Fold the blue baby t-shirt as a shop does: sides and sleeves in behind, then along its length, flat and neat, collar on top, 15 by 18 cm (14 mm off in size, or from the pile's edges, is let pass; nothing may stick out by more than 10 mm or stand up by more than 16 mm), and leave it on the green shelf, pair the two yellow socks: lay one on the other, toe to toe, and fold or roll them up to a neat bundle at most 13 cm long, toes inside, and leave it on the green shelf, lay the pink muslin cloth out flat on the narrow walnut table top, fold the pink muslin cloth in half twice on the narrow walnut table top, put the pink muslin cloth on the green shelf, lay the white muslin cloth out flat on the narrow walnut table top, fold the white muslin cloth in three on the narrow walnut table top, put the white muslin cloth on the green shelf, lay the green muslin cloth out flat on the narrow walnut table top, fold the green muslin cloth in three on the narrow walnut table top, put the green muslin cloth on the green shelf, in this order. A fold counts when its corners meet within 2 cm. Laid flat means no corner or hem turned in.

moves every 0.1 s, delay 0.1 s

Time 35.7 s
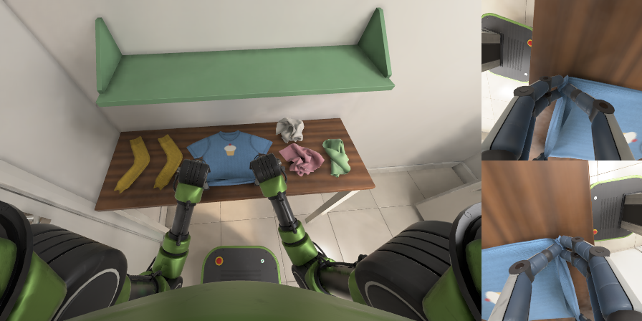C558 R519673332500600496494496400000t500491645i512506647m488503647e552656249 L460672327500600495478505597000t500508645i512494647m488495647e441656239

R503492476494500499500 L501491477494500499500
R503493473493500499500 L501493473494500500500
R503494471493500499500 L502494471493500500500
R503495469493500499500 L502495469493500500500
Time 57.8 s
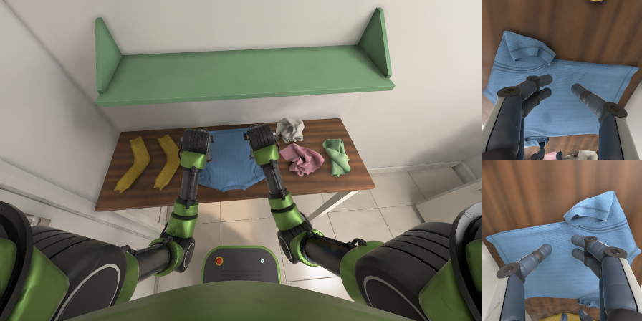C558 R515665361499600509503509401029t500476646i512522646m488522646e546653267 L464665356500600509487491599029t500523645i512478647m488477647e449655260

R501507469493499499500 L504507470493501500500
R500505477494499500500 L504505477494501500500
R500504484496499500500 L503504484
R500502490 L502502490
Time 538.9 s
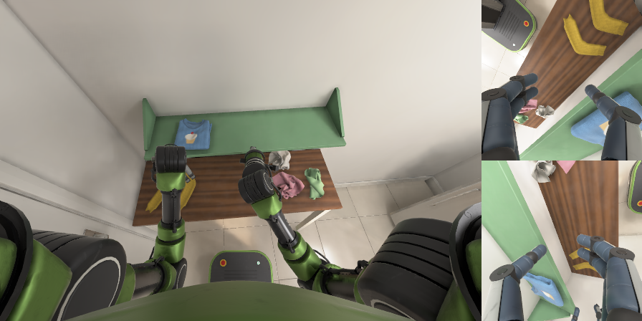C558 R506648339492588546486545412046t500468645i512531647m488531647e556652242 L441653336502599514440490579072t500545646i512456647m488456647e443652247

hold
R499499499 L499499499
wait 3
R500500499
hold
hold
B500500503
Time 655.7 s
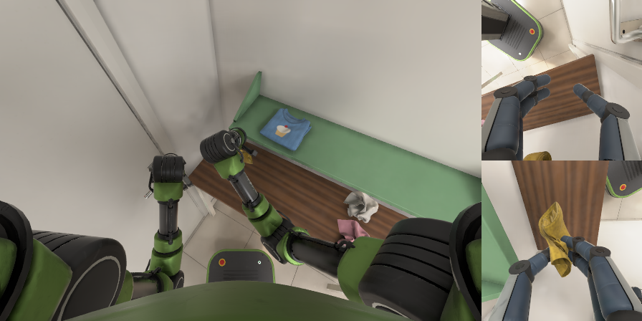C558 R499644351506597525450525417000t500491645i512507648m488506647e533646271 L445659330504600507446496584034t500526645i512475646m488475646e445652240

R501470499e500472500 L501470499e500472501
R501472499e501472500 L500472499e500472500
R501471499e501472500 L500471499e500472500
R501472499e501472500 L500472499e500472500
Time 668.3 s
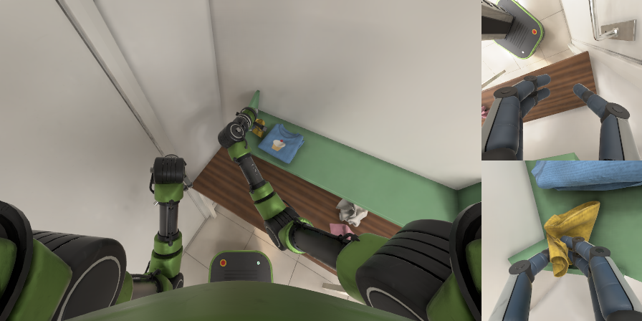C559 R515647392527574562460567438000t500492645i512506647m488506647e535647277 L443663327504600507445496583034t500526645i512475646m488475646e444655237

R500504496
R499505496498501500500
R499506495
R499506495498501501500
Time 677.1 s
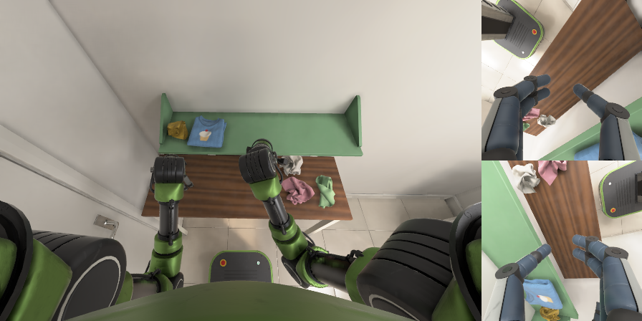C559 R517647334503597526472526408032t500475645i512524647m488524647e547657253 L444666327504600507446496584034t500526645i512475646m488475646e443658236

hold
hold
hold
hold
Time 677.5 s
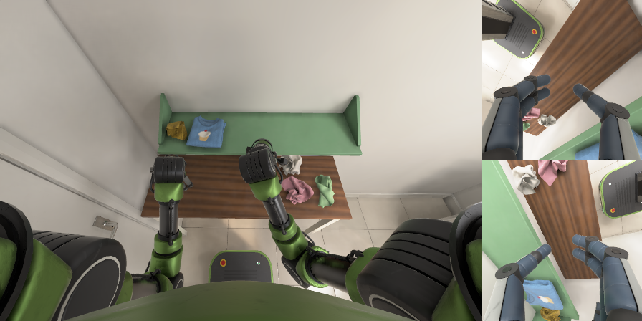C559 R516647334503597526473526407032t500475645i512524647m488524647e547657253 L443666327504600507445496584034t500526645i512475646m488475646e444658236

R501500498
R500503499e500503500 L500503499e500503501
R500508499e500508501 L500508499e500508501
R500514499e500514501 L500514499e500515501
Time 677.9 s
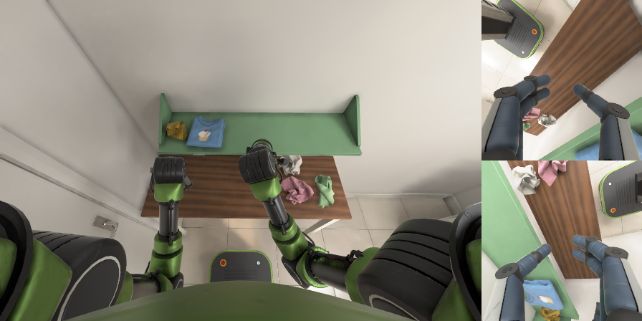C559 R516647334503597526473526407032t500475645i512524647m488524647e547658253 L443666327504600507445496584034t500526645i512475646m488475646e443659236

R501520499e499521501 L501520499e500521501
R501525499e500526500 L501525499e500526500
R501531499e502528498 L501531499e500528498
R500533499e503529497 L500533499e500528497
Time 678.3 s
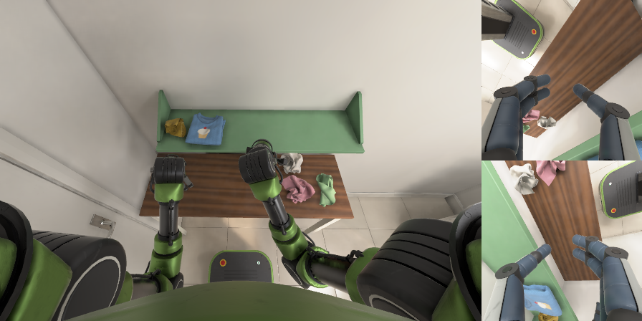C559 R515649335503597526473526407032t500475645i512524647m488524647e546659254 L442668327504600507445496584034t500526645i512475646m488475646e442660236

R500532499e502529497 L500532499e500528498
R500531499e502529498 L500531499e500528498
R500528499e500528500 L500528499e500528500
R500528499e500528500 L500528499e500528500
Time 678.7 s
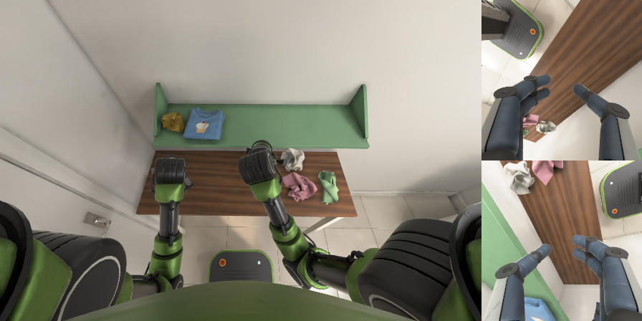C558 R514647339502597526474526407032t500475645i512524647m488524647e547656258 L441666330504600507444496583034t500526645i512475646m488475646e443656238

R500526499e499528501 L501526499e500528501
R501527499e500528500 L501527499e500528500
R501527498e500528500 L501526499e500528501
R501528498e500528500 L500528499e500528500
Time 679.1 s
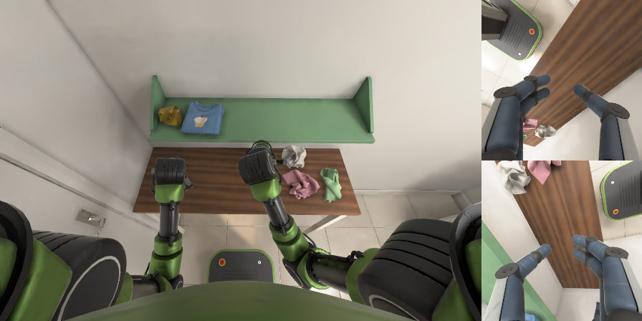C559 R520651331503597526473526407032t500475645i512524647m488524647e553662249 L448670323504600508445496583034t500526645i512475646m488475646e448662231

R500527499e500528501 L500527499e500528501
R500526499e499528501 L500526499e500528501
R500527499e499528501 L500527499e500528501
R500528499e500528500 L500527499e500528500
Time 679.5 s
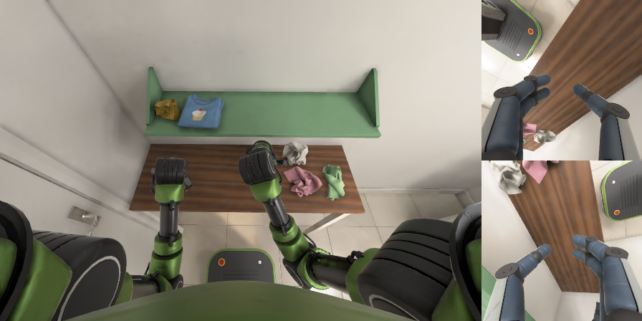C558 R517649335503597526473526407032t500475645i512524647m488524647e550660254 L445668327504600508445496583034t500526645i512475646m488475646e445660235

R501528499e500528500 L500528499e500528500
R501527499e500528500 L501527498e500528500
R501526499e499528501 L501527498e500528501
R500528499e500528500 L501528499e500528500
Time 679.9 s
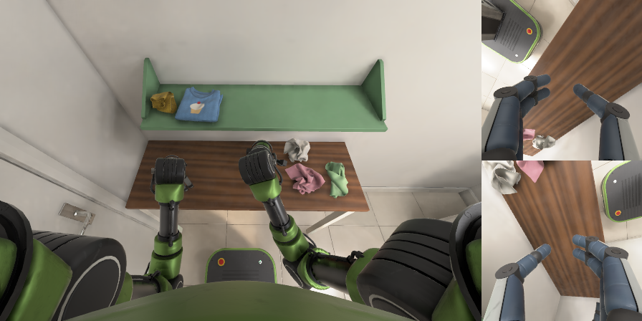C559 R516651334503597526473526407032t500475645i512524647m488524647e547661253 L443669327504600507445496584034t500526645i512475646m488475646e443661235

R500527499e500528500 L500527499e500528501
R500527499e500528500 L500527499e500528501
R500526499e499528501 L500526499e500528501
R500524499e498528502 L500524499e500528503
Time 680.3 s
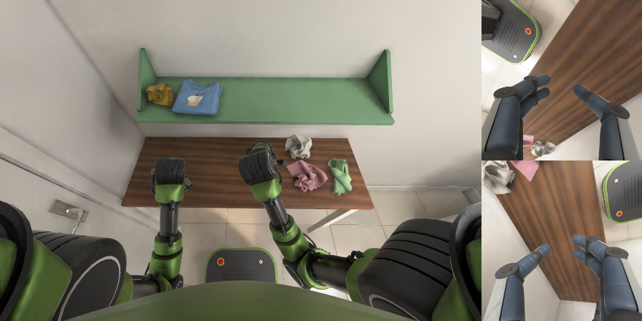C559 R515650335503597526473526407032t500475645i512524647m488524647e546659254 L442669328504600507445496584034t500526645i512475646m488475646e442660236

R500521499e497527504 L500520499e500528505
R501515499e497521504 L500515499e500522504
R501509499
hold
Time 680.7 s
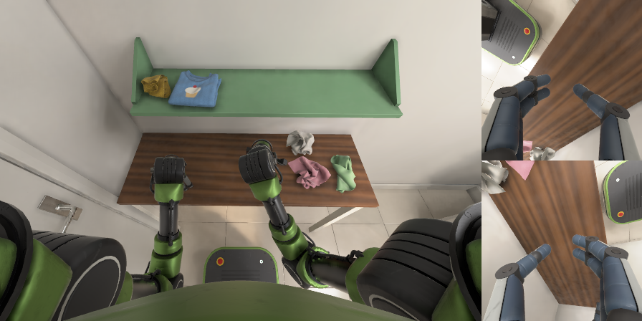C558 R517646336503597526473526407032t500475645i512524647m488524647e548656255 L444664328504600507445496584034t500526645i512475646m488475646e445657238

L501501499
hold
hold
R500500499
hold
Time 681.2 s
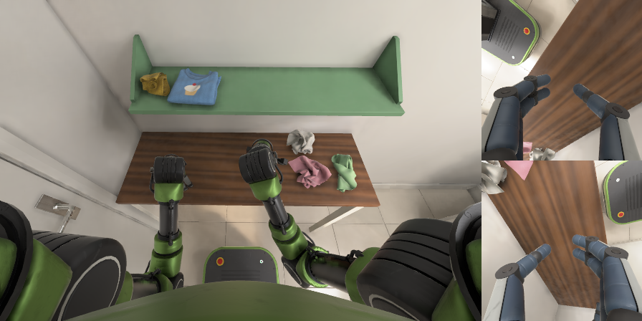C558 R517643337503597526473526407032t500475645i512524647m488524647e548654257 L444662330504600507445496584034t500526645i512475646m488475646e444655239

hold
B500493500
B499480499
B499464498
B498452498
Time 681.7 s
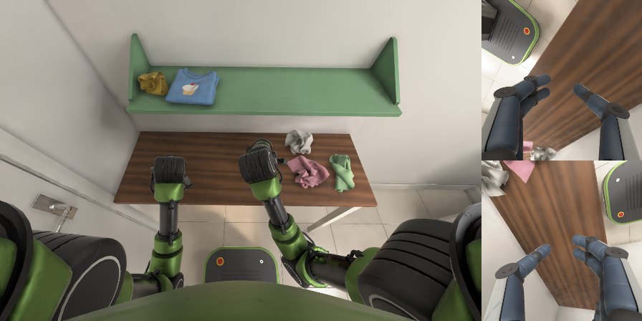C558 R525643337504597526473526407032t500475645i512524647m488524647e555654256 L453662330505600507446496584034t500526645i512475646m488475646e451655239

B498444498
B498441498
B498443498
B498450498
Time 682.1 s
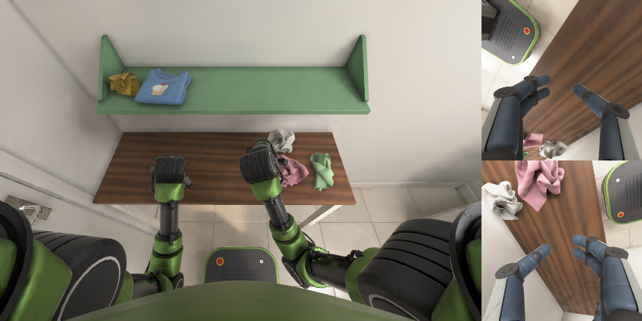C559 R522644335502597526473526407032t500475645i512524647m488524647e552655255 L449663328504600507445496583034t500526645i512475646m488475646e449656237

B498461498
B499475499
B500489500
hold
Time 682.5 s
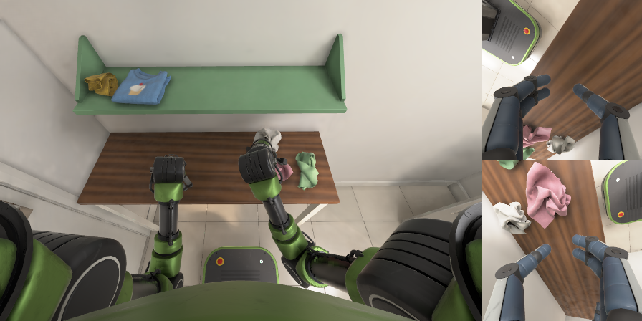C559 R518644333502597526472526407032t500475645i512524647m488524647e547655252 L445662326504600507446496584034t500526645i512475646m488475646e443655235

hold
hold
hold
hold
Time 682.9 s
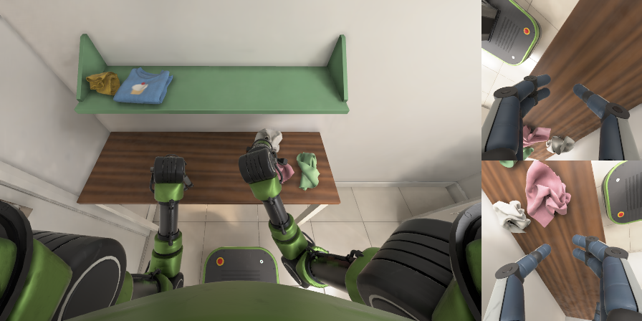C560 R518650332503597526472526407032t500475645i512524647m488524647e549660251 L445669325504600507446496584034t500526645i512475646m488475646e445661235

hold
hold
hold
R502500499t500495500i500505500m500505500 L503500501500499500500t500496500i500504500m500504500
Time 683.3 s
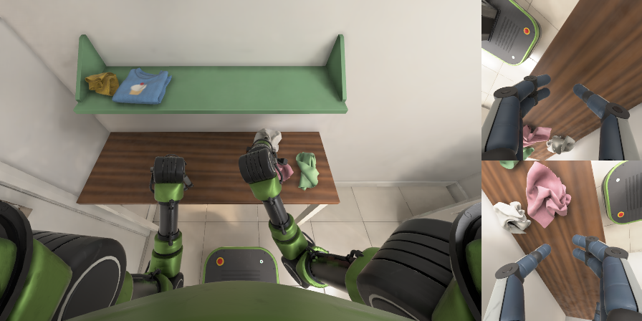C560 R517650332503597526472526407032t500475645i512524647m488524647e547660252 L444669325504600507446496584034t500526645i512475646m488475646e444661235

R506500499t500493500i500507500m500507500 L508501504500498500500t500495499m500504499
R512500498500501501500 L515503508500497500500t500498500i500502500m500503500
R517501498499501502500 L521505512500495500500t500495499i500504499m500504499
R523502498499502502500 L528506517500493500500t500489497i500509498m500509498
